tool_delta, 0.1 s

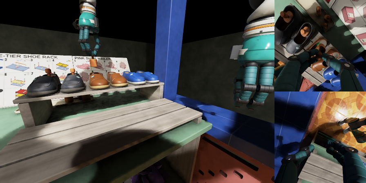R 274 87 244, 0 100 2, -51 2 -86, 31, tips 0 -24 146, 12 24 147, -12 23 147. L -203 -54 478, 0 100 0, 33 0 94, 8, tips 0 12 144, 12 -12 146, -12 -13 146. Base. Head 0 15. Camera 203, 0 26 97, 100 0 0

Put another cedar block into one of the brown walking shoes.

R500500500500500500501t500500500i500500500m500500500 L500500504500499500492t500493497i500506498m500507498 B500500500
